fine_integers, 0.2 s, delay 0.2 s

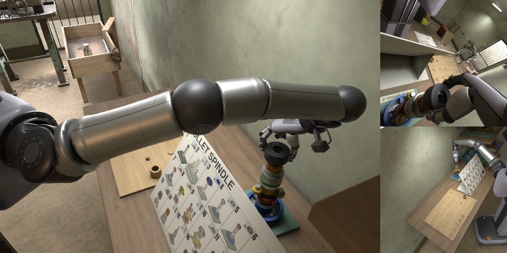R 421 -487 262, 0 0 -100, 13 99 0, 53, tips 12 5 105, 20 71 105, 6 71 105, -8 36 47. Base. Camera -101 -566 730, 66 42 -62, 53 -85 -1
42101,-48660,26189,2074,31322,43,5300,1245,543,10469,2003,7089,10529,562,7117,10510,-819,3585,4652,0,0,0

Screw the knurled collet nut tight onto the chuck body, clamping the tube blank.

42031,-48667,23021,2071,31325,41,3833,1365,1925,10384,1984,6430,10465,552,6361,10343,-817,3589,4645,13,16,0
